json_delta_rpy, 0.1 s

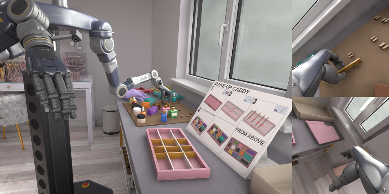R 401 -330 1013, 0 0 -100, 94 -34 0, 96, tips 15 -12 123, 21 106 124, 4 106 125, -13 107 122, -28 104 102. L 291 679 772, 0 0 -100, -73 -69 0, 16, tips 15 -31 125, 24 -62 125, 6 -62 125, -10 -40 66, -21 -39 60. Base. Camera 762 -610 1143, -43 87 -24, 89 45 2

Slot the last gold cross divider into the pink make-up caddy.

{"left": {"position": {"x": -0.2, "y": 0.2, "z": -0.6}, "grip": 0.08, "thumb": {"thumb_x": 0.0, "thumb_y": -7.2, "thumb_z": 0.0}, "index": {"index_x": 0.0, "index_y": 5.0, "index_z": 0.0}, "middle": {"middle_x": 0.0, "middle_y": 5.7, "middle_z": 0.0}}}
